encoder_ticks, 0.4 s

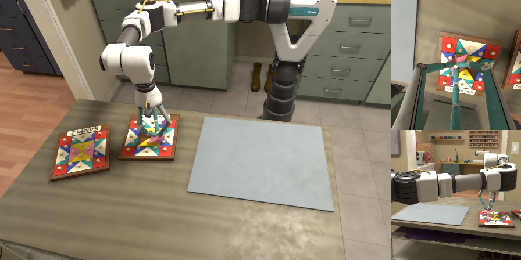R joints 104 67 -93 78 -88 96 -69, 568 -449 65, 0 0 -100, -17 -98 0, 7, tips 0 -11 198, 8 5 199, -8 5 199. Torso joints 289. Base. Camera 1143 -126 758, -65 -21 -73, -23 97 -7
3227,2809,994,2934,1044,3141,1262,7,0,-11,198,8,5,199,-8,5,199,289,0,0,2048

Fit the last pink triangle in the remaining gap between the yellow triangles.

3214,2845,1000,2869,1027,3136,988,0,0,-5,196,-1,0,196,1,0,196,289,0,0,2048
